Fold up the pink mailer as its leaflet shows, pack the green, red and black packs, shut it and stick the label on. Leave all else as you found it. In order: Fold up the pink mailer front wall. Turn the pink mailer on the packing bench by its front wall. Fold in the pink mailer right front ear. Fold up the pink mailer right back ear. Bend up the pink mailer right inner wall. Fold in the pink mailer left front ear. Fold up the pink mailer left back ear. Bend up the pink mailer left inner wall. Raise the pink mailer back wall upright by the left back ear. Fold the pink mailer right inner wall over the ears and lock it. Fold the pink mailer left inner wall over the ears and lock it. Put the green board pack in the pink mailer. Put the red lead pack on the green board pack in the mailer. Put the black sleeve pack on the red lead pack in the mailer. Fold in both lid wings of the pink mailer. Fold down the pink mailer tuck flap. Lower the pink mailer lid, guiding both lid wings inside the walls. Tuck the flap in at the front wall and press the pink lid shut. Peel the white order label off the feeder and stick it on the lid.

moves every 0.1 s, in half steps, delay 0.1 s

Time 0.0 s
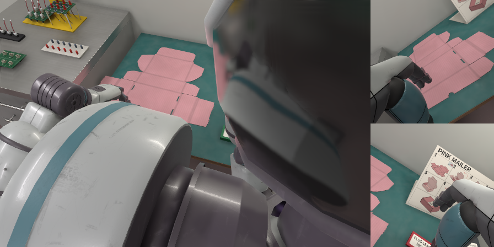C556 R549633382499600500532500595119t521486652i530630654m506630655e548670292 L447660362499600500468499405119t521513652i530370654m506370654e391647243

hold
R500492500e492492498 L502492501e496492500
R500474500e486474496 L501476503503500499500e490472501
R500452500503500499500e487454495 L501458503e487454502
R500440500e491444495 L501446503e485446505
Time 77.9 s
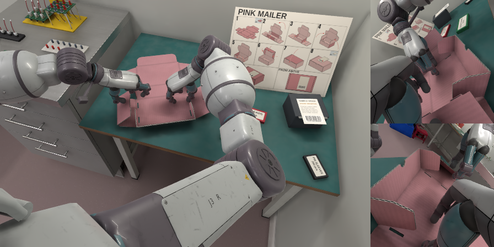C556 R497684402498599511401500485024t522526653i523585654m509556581e537618296 L456673394507598520404512474033t522479639i523405640m509446593e318618347

L500504500500500500500
hold
Lt501499499
Rm500499501 Lt502500500
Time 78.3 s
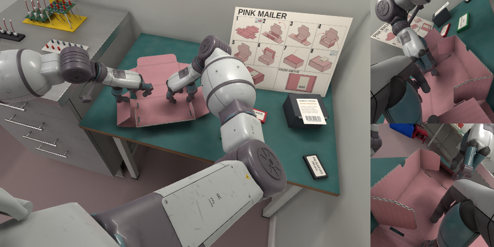C556 R497684402498599511401500485024t522525653i523584654m509556581e537619296 L456673394507598520404512474030t522476637i523405640m509446593e318618347

hold
L479498497500500496500t502501501
L441488486503502490500
L408482478504502486500t501501501
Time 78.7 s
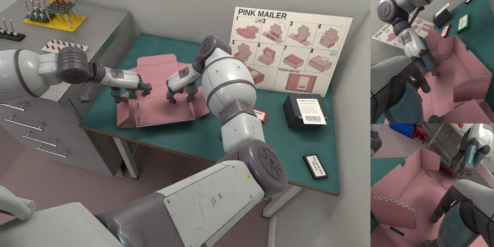C556 R497684402498599511401500485023t522526653i523585654m509555582e537619296 L451672392510597521405516474032t523477637i523405640m509446593e312618344

L399478474505502484500t500501501
L398482476505504484500t500501501
L401492475504504486500
L418522481t500501500
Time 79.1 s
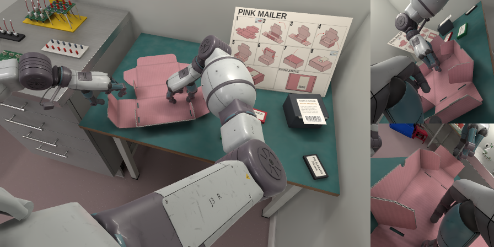C556 R497684402498599511401500485023t522526653i523585654m509555582e537619296 L431667387521595524406527477033t524479638i523405640m509446593e288611333

L448566490497500501500
L475588499497498505500
L496580502497498505500
L505560503e516518500
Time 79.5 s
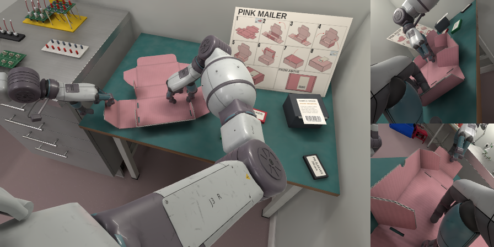C556 R497684402498599511401500485024t522526653i523585654m509555582e537619296 L423682385520595523406526476034t524479638i523405640m509446593e285613328

L507546504
L505530503501500503500
L503518502
L503512502m500500501
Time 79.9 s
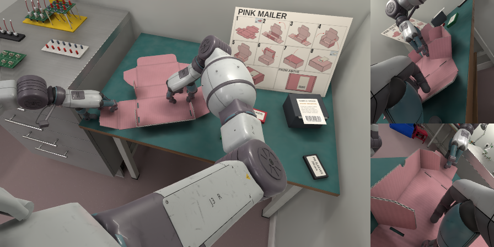C556 R497684402498599511401500485024t522526653i523585654m509555582e536619296 L424687385519595523406524476033t523478637i523405640m509446592e287615328

hold
Lt500501502
hold
L508510502
L518512501499498497500t501502502
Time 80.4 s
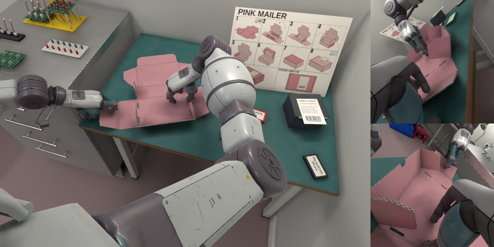C556 R497684402498599511401500485024t522526653i523585654m509555582e537619296 L424687385518596523406523476033t522479637i523405640m509446593e287615328

L527514502
L529514501501498498500
L525510501501498498500t503502503
L513502501t504502503
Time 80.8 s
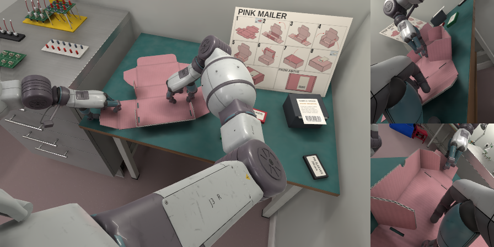C556 R497684402498599511401500485024t522525653i523584654m509555582e537619296 L428687385518596523406523475033t521479637i523405640m509446593e291618329

L504492500
L503484502500500496500
L507472504502500492500t503501501
L511462504503502490500t499499499
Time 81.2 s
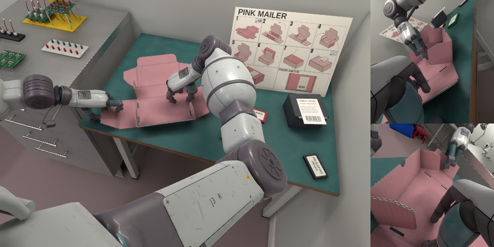C556 R497684402498599511401500485024t522526653i523585654m509555582e537619296 L430684385519595523406525475035t525481640i523405640m509446593e290618329

L519460504504502489500t498499498
L528460508505502487500t498499498
L535468507503502488500
L542476509
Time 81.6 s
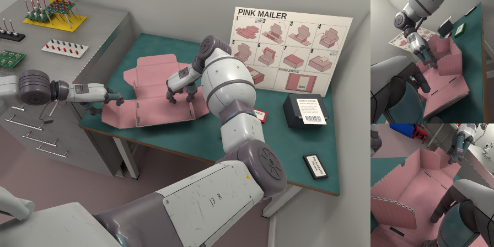C556 R497684402498599511401500485024t522526653i523585654m509555582e537619296 L435675385528592526409534477034t524480638i523405640m509446593e291618329

L543488510
L545500511501500498500
L527518509
L501536510t500499500
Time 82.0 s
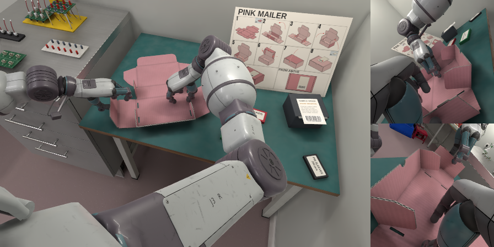C556 R497684402498599511401500485023t522526653i523585654m509555582e537619296 L443673387530592527409536478034t523480638i523405640m509446593e297621331

L479550511
L478552510
L493536512499500502500
L519506516
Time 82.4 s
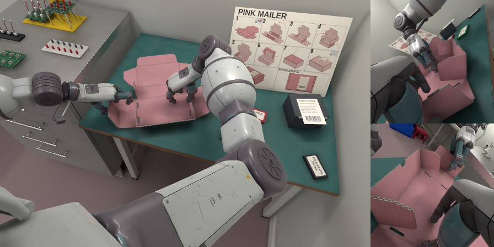C556 R497684402498599511401500485024t522526653i523585654m509555582e537619296 L440682389530592526409536478033t523479638i523405640m509446593e296622330

L535482516497498505500
L539470512496498511500
L545468511494498517500
L555474514493496519500
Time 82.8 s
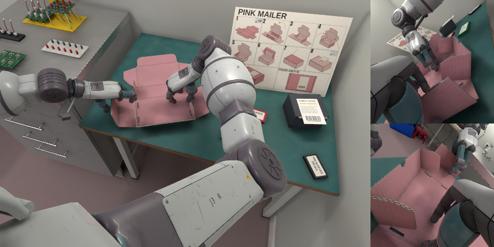C556 R497684402498599511401500485024t522525653i523584654m509555582e536619296 L445678391524594525408530476036t524482639i523405640m509445593e303621336

L562484514492496521500
Rm500501499 L568492515492496521500t500494499m500501499
Rt500509499 L560502513493496515500t500493499
Ri500501500 Lt500493499
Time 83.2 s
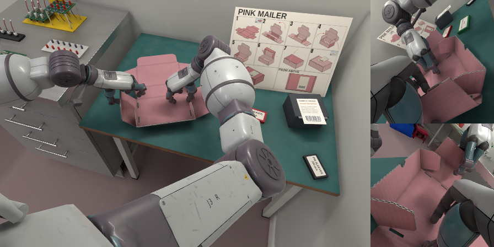C556 R497684401499599511401500485024t521524653i523583654m509555582e536618296 L454671393507598521405513472036t523481638i523405640m509445592e318620346

Rt501508499 L513518505t501495499m500501501
Rt501507499
Ri500498500m500499501 Lt501498500
Rm500499502
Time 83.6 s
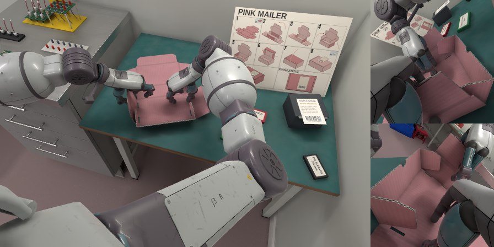C556 R497684402498599511401500485024t521526653i523585653m509556581e537619296 L457674393506598520405512472031t523477638i523405640m509446593e320621345

Rm500499503
L490486501t500499500
Rm500500502 L465460496
L456434495499502497500e447462503
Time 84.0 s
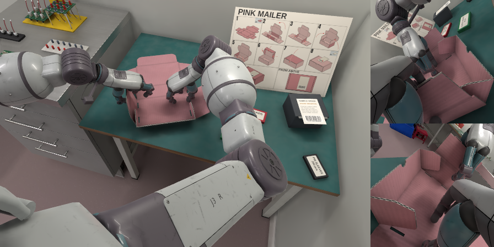C556 R497684402498599511401500485023t521526653i523585654m509554584e537619296 L455671393507598520405513472032t524478638i523405640m509446593e316619345

L467420497499504495500t500499500e454456510
L500422504499504495500t500501500e487462522
L537440513494506499500e529474534
L549462515493506500500e543484533
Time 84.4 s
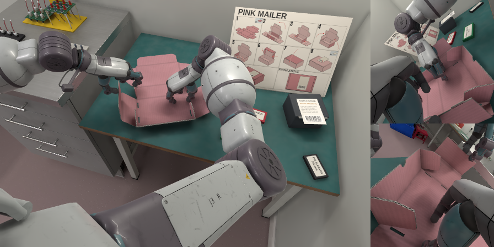C556 R497684402498599511401500485024t521525653i523584653m509554585e537619296 L451655393511597520405516474032t524478638i523405640m509446593e313612349

L531484511t500501500e528490519
hold
L498502503
hold
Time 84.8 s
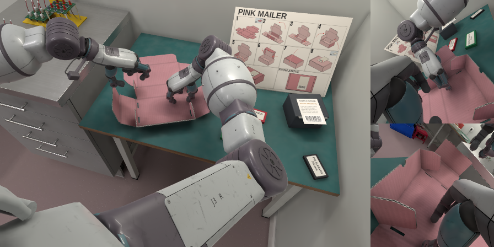C556 R497684402498599510401500485023t521526653i523585654m509554585e537618296 L457652394511598517404515475033t523479638i523405640m509446593e316611351

hold
hold
L502506504
hold
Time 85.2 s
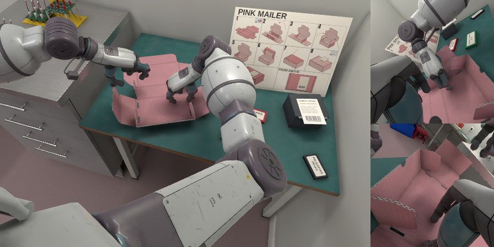C556 R497684402498599511401500485024t521526653i523585654m509554585e537618296 L457651394511598518404515475033t523479638i523405640m509446593e316611351

hold
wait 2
Lt500503504i499496505
Lt501513511i498485512
Lt501522514i498474513
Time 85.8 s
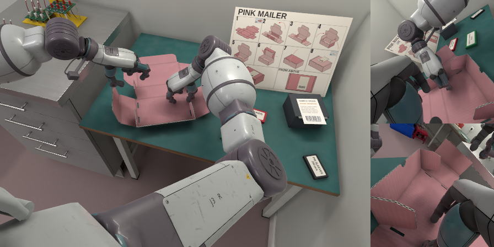C556 R497684402498599511401500485024t521526653i523585654m509554585e537618296 L457652394511598518404515475040t524483643i522398646m509446593e316611351

Lt498527510i500474507
Lt497522503i501486502
Lt499511500
Lt499505499i500497499
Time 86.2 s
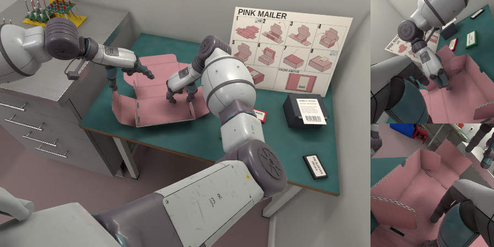C556 R497684402498599511401500485024t521526653i523585654m509554585e537618296 L457652394511598518404515475081t522512652i522373654m509446593e316611351

Li500497499
hold
Lt500501500
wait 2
R498512499 L499504518496500502500t500496501i500510502
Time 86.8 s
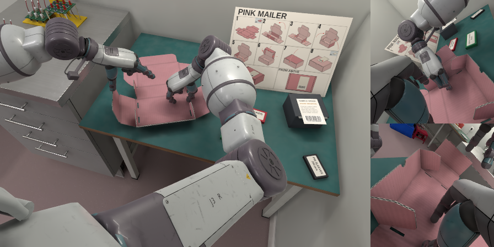C556 R497684402498599511401500485024t521526653i523585654m509554585e537618296 L457652394511598518404515475085t522514652i522370653m509446593e316611351

R498502499 L496508530493502503500t500493501i500512502
R497492498 L495506536492502505500
R494482494503500502500t500505500i500498500 L492508533492500505500t500494501i500506500
R489480484508500502500t500504500i500497500m500500499 L493504531492500505500i500506500
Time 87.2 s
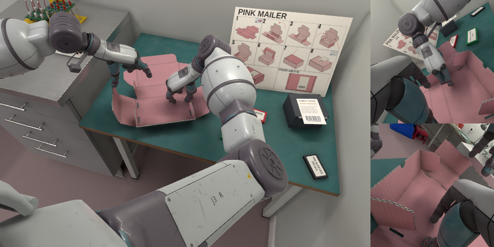C556 R496682401498599511401500485016t522533652i523584654m509554585e538618295 L455653401508599513404511475072t522507653i522383655m509446593e318608354

R483490474512500503500t500505500i501496500m500500498 L492508528492502505500i500506500
R481502470515502502500t500498501i500502501m500500508 L494510529492502505500i499506500
R480506472516502505500t500498501i500502501 L493512531492500505500t499500499i499506500
R485514479512500503500t500503500i500497500m500500505 L493510531492500505500t500497499i500506500
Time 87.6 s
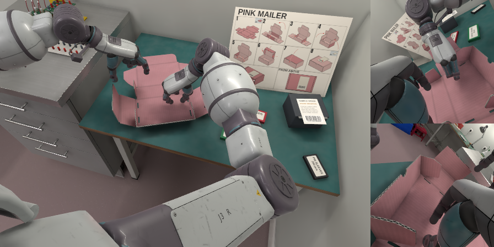C556 R492680396497598521401500486014t522534653i523584655m509554590e542621285 L454654407505600508403506476065t522504654i521391654m509446593e321606357

R491514488508500502500t499500500i500499500m500500502 L495508520i500506500
Rt499498500i499500500m500500501 L498506508t500496500i500505500
Lt500494500i500505500
Li500505500
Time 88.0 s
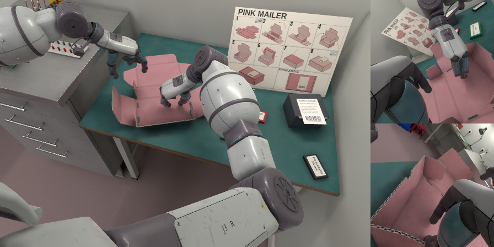C556 R491681395496597525401499486015t521533653i523583655m509554592e542623282 L453655410503600506403505476057t522499653i521397654m509446593e322605357

R500500500 L500500500t500495500i500505500
Lt500495500i500505500
Lt499495500i500505500
Lt499495500i500505500
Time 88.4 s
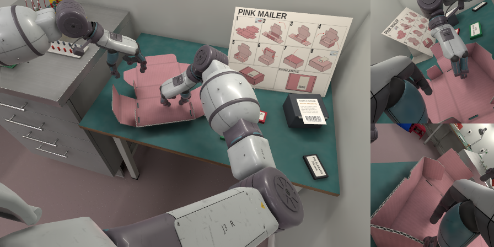C556 R491681395495597525401499486015t521533653i523583655m509554592e542622282 L453654410503600506403505476047t522493653i521404655m509446593e322605357

R499506497 L497502501t500495500i501505500
R497510493502500501500 L496502502497500501500t500495500i500505500
R497518493 L494506510495500501500t500495500i500505500
R498524496 L494512517493502503500t500494500i500505500
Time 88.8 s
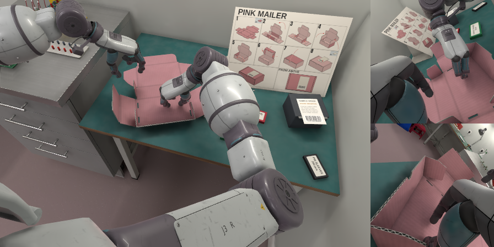C556 R491682394495597526401499486015t521533653i523583655m509554592e542623281 L452655411503600504403504475039t521487653i522409655m509446593e323605358

R498528499 L496516523t500495500i500505500
R501532498i500501500 L497520521496500502500t500495500i500505500
R501536498 L497526517496500502500t500495500i500505500
Rt501501501 L499528513496500502500t500495500i500505500
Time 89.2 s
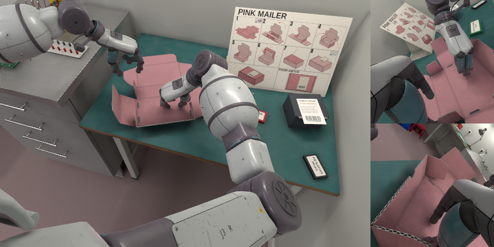C556 R491683394495596527401499486016t521532653i523583654m509554593e542624281 L451658414501600501403501476030t521481653i523415655m509446593e325605358

Ri500501501 L502528513t500495500i500505500
L503524511t500495500i500505500
L502522508t500495500i500505500
L501522505t500495500i500505500
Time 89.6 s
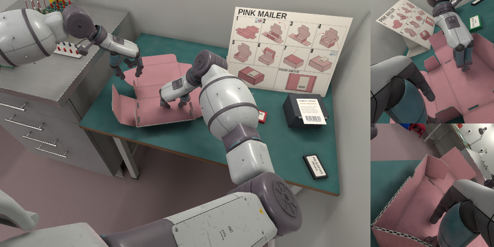C556 R491683394495596527401499487015t521533653i523583655m509554593e542624281 L451664415500600500403500476021t521475653i523421655m509446593e327607358

L501522505t500495500i500505500
L503522507t500495500i501505500
Rt502500500 L503522507t500494500i501505500
Ri500502501 L503524507t500494500i501505500
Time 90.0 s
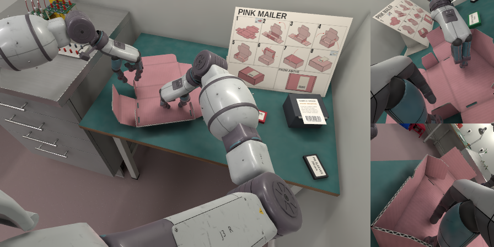C556 R491683394495596527401499487015t521533653i523583655m509554593e542624281 L451668415500600500403500476012t521469653i524427655m509446593e327609357

L503524507t500494500i500505500
L503524507t500494500i500505500
Rt503501501 L501524505t500494500i501505500
L501524505t500494500
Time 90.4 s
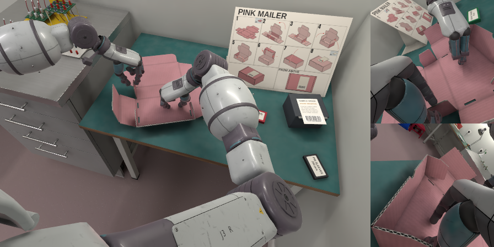C556 R491683394495596527401498486015t521532653i523583655m509554593e542624281 L451673415500600500403500476002t521462653i525433655m509446593e328611356

Ri500503501 L501518505t500494500
Lt500494500
L501502505t500494500
Rt503500500 Lt500499500
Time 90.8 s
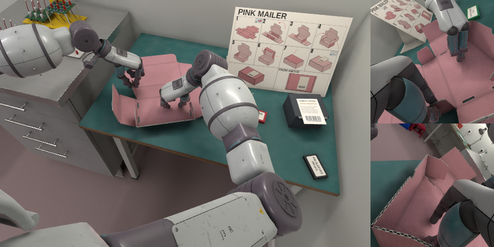C556 R491683394495596527401499486015t521533654i523583655m509554593e542624281 L451675415500600500403500476000t522456654i525434655m509446593e329612355

Lt500496498i500506498m500500499
Lt500492497i501511496m500500496
Rt504500500 Lt501489496i502513495
Lm500500496
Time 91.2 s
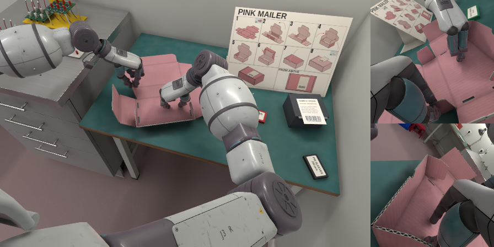C556 R491683394495596527401499486015t521533653i523583655m509554593e542624281 L451675415500600500403500476000t522455653i525436655m509446590e328612355

Ri500504500 Li502511496m500500496
Lt501489497m500500496
Lm500500496
hold
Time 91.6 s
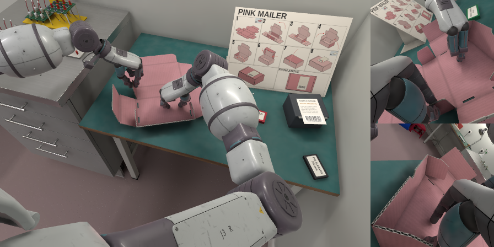C556 R491683394495596527401499486015t521533653i523584654m509554593e542624281 L451675415500600500403500476000t522454653i525436655m509446585e328612355

Lm500500496
hold
Lm500500496
hold
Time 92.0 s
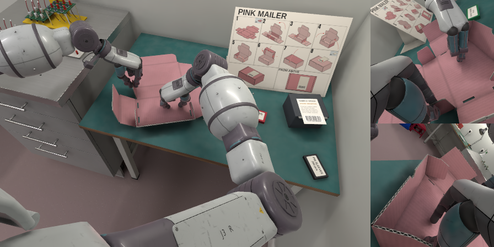C556 R491683394495596527401499486015t521533653i523584654m509554593e542624281 L451675415500600500403501476000t522454653i525436655m509446581e328612355

Ri500503502 Lm500499498
Rt505500501
hold
L504498498503500502500t501487496i503514495m500499500
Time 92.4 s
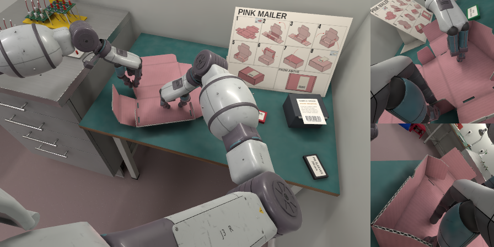C556 R491683394495596527401499486015t521533653i523583655m509554593e542624281 L451675415500600500403501476000t522454653i525436655m509445579e328612355

L505492484510500503500i503515494e486492501
L505488475514500504500t501486495i502516494
L506490471517500503500
L510494468517500503500
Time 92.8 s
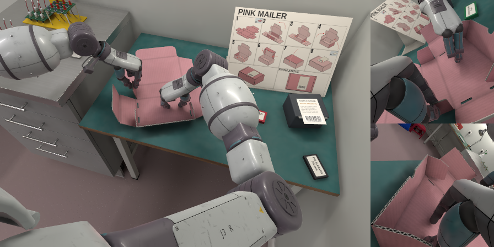C556 R491683394495596526401499486015t521533653i523583655m509554593e542624281 L451673411498599510403501476000t521454653i525436655m509444579e325611354

L508498467517500503500
Rt505500500 L509504466517500503500
Ri499505500 L508508463516502505500
L509514461517502506500
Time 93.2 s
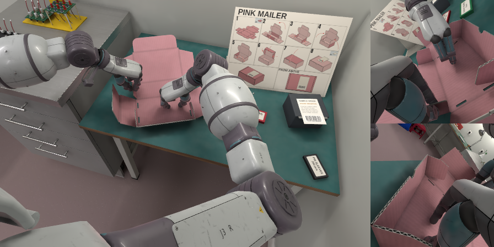C556 R491683394495596526401499485015t521533653i523583655m509554593e542624281 L452673405497597524403502476000t520453653i525436655m509444579e322614352

Rt505500500 L508518463517500506500
L507524465519500504500
R500536500 L508526467519500504500
L507532469517500506500
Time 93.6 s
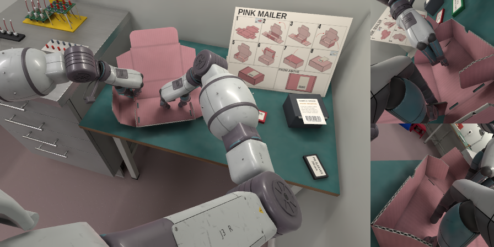C556 R491683394495596527401499486016t521533653i523583654m509554593e542624281 L453674399494593538403504477000t519453652i525436655m509444579e321619347

L508534472517500506500
Rt505500501 L507536476515498502500
L508534484508496498500t505487496
L507530492504490489500
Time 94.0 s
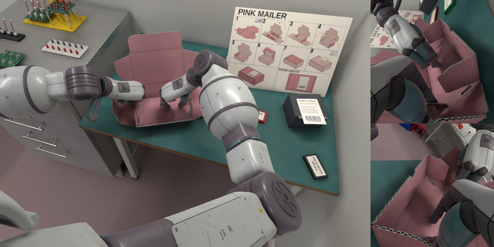C556 R491683394495596527401499486015t521533653i523584654m509554593e542624281 L455678394493588547403506476000t520453652i525436655m509444579e322626342

Rt506499501 L509526501504484477500
L509526505506482474500
Ri500504502 L508526507507484476500
L507532509505488484500
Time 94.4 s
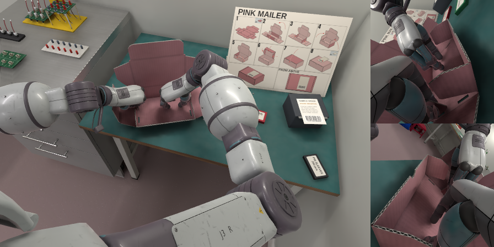C556 R491683394495596527401499486015t521533653i523583654m509554593e542624281 L457680393503586551409523466000t520453652i525436655m509444579e321636331

Ri499504502 L502540508502494492500e502524473
L499548509t503487496
L498556508
Ri499506501 L499548509497500501500
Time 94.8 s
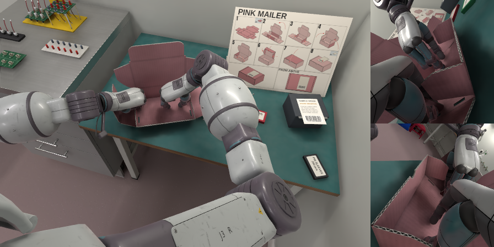C556 R491683394494596527401498486015t521532653i523582655m509554593e542624281 L458684393505585553411527464000t518452652i525436655m509444579e322639328

hold
hold
R503512502496504500500i499507500 L499532509t506485495i503520492
R506484501496506500500t506496500i499511500 L499530509t508476491i506529487
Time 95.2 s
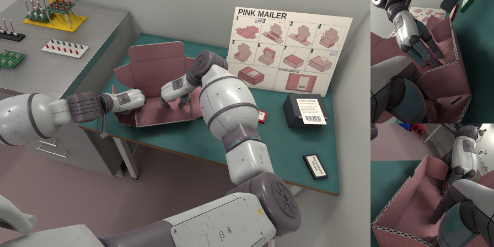C556 R491683394495596526401498486016t521533653i523583655m509554593e542624281 L458684393505585553411528464000t517451651i525435655m509444579e322639327

R509458501496510502500t506492500i498514499 Lt508475490i506530486
R512434500500512504500t500489500i499508499 L498528508t508474490
R513434489497520510500t496491500 Li506530486
R517442480493528515500t495495500
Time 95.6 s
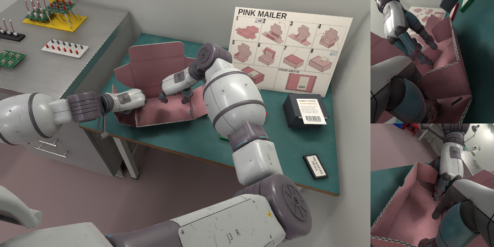C556 R493671393495597525400496496032t525522654i521596655m509554593e547621277 L458684393505585553411527464000t517451651i525436655m509444579e322640327

R522452476493532519500
R526464472493534519500
R534478467492534521500
R542488465489532522500e530490430
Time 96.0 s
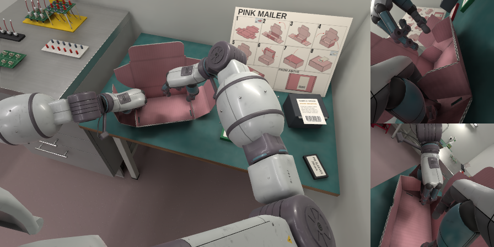C556 R498661386488597523404483521034t522521654i521596654m509554593e553620265 L458684393505585553411527464000t517451651i525436655m509444579e322639327

R549500464489532522500e527488428
R554510465489532522500
R555514463491532523500
R555514463491532523500
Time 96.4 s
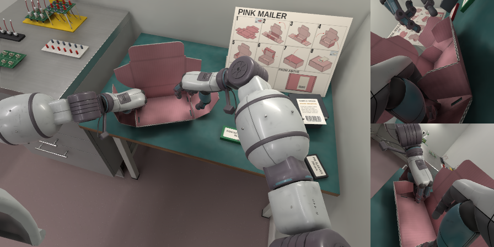C556 R508661378478596520415471544034t522521654i521596654m509554593e558617250 L458684393505585553411527464000t517451651i525436655m509444579e322639327

R554512465490530520500
R554512465490530520500
R553514466490532520500
R551516470490532520500
